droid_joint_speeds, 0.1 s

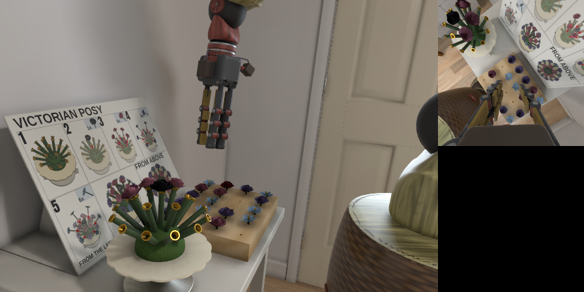R joints 20 -4 28 105 12 51 -71, 481 -114 212, 6 15 -99, 69 -72 -7, 41. Torso joints 135. Base. Camera 368 641 390, 11 -96 -25, -99 -14 7

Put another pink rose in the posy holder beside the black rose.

[0.49, 0.08, 0.24, 0.06, 0.33, -0.40, -0.94, 0.69, 0.000, 0.000, 0.000, 0.00]
